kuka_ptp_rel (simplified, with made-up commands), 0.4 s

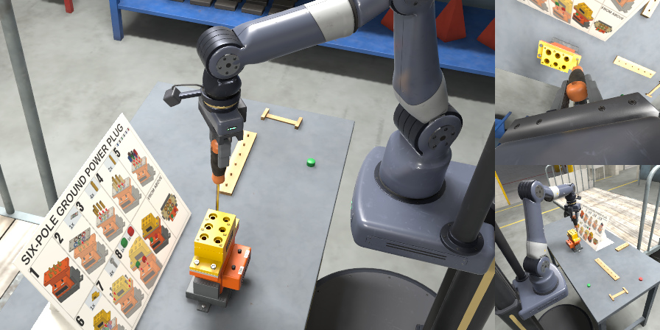R joints -35 27 73 0 80 -3, 439 269 1121, 0 0 -100, 61 -79 0, 31. Torso joints 541. Base. Camera 187 1100 1893, 17 -72 -68, -96 -27 4

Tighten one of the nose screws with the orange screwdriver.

PTP_REL {A1 -0.17, A2 0.45, A3 -0.62, A4 0.09, A5 0.27, A6 51.46}
GRIP(21.3)
